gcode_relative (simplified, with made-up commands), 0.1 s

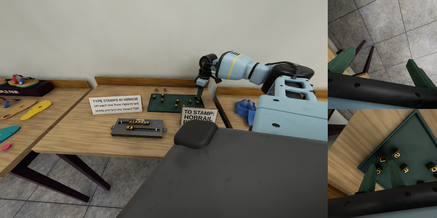R 346 -680 59, 1 -1 -100, -5 100 -1, 27. L 419 285 313, 0 0 -100, 0 100 0, 110. Base. Head -52 41. Camera 165 -66 459, 46 -59 -66, -79 -61 0

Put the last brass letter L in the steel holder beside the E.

T1 G91 G1 X-0.1 Y0.3 Z-1.5 A0.0 B0.0 C-0.1 S27.1
